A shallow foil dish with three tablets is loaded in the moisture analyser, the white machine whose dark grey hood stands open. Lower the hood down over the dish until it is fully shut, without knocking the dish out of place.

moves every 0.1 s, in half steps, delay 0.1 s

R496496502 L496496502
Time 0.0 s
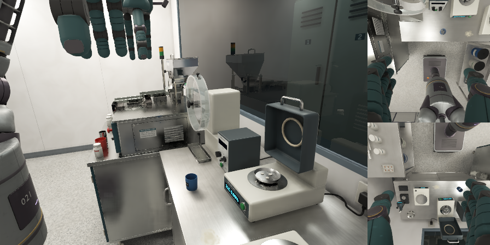C518 R464488344500600500477500597202t500381732i537616735m500616735r463616735e355403319 L459490470501600500524500403202t500620732i537383734m500383734r463383734e347406481

R503498507500502500500t500506500i500494500m500494500r500494500
R515500516502504499500t500511500i500489500m500489500r500489500
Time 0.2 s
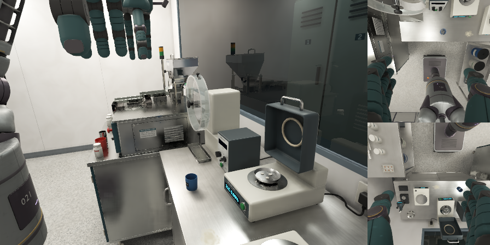C518 R464488344499600500477500597202t500381732i537616735m500616735r463616735e355403319 L459490470501600500524500403202t500620732i537383734m500383734r463383734e347406481

R536502531504508498500t500511500i500489500m500489500r500489500
R560504547505512496500t500509499i500489499m500489499r500489499
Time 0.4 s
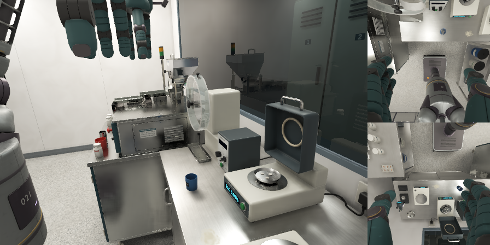C518 R466488346500600501479499598191t500389733i537608735m500608735r463608735e357403320 L459490470501600500524500403202t500620732i537383734m500383734r463383734e347406481

R576508560505516496500t500507499i500489499m500489499r500489499
R583512566507518495500t500506500i500489500m500489500r500489500
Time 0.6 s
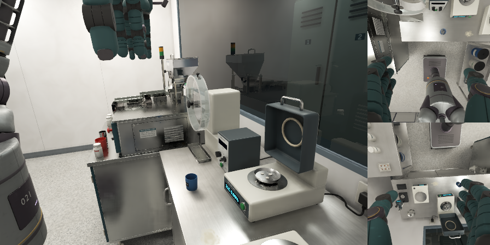C518 R473489351501600503483498599179t500394732i537601735m500601735r463601735e362404322 L459490470501600500524500403202t500620732i537383734m500383734r463383734e347406481

R585512567508520493500t500507500i500488500m500488500r500488500 L496498502
R583510566508520493500t500508500i500487500m500487500r500487500
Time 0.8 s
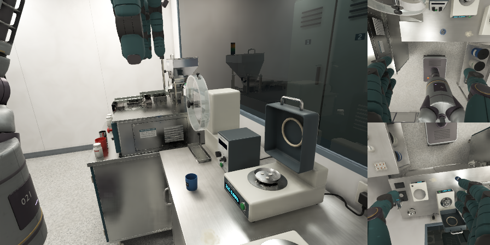C518 R482491358501600505490496599169t500397732i537594734m500594734r463594734e370405327 L459490470501600500524500403202t500620732i537383734m500383734r463383734e347406481

R583510566508520493500t500508500i500488500m500488500r500488500
R585512567509520490500t500509500i500488500m500488500r500488500
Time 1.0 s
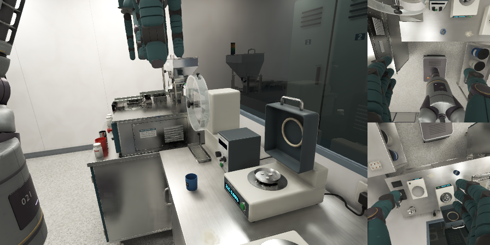C518 R491492364503600507498494600156t500402732i537586734m500586734r463586734e377407331 L459490470501600500524500403202t500620732i537383734m500383734r463383734e346406481

R585512567509520490500t500509499i500488500m500488500r500488500
R585512565509522490500t500510499i500488500m500488500r500488500
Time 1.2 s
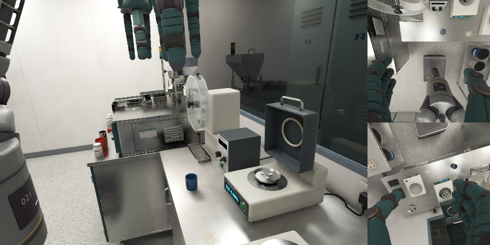C518 R500494371505599509505491599144t500407732i537579734m500579734r463579734e385410335 L459490470501600500524500403202t500620732i537383734m500383734r463383734e346406481

R585514565509522490500t500510500i500488500m500488500r500488500
R585516565511524489500t500511500i500488500m500488500r500488500
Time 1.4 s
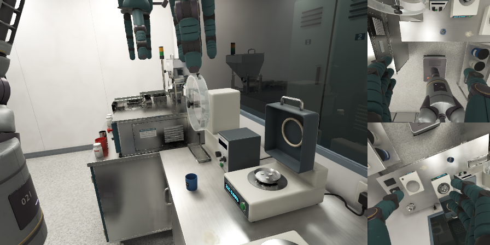C518 R509495378508599511513488598131t500413732i537572734m500572734r463572734e392413339 L459490471501600500524500403202t500620732i537383734m500383734r463383734e346406481

R584516563511524489500t500511500i500488500m500488500r500488500
R584514563511526489500t500512500i500488500m500488500r500488500
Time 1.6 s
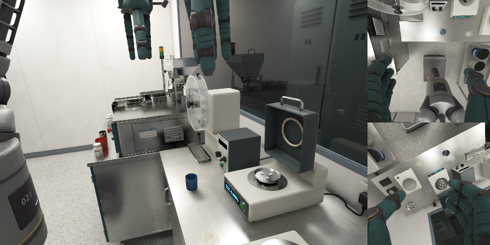C518 R518497384511599513521485597118t500418732i537565734m500565734r463565734e398417344 L459490471501600500524500403202t500620732i537383734m500383734r463383734e346406481

R586516562511526489500t500512500i500488500m500488500r500488500
R586518562511526489500t500511500i500488500m500488500r500488500
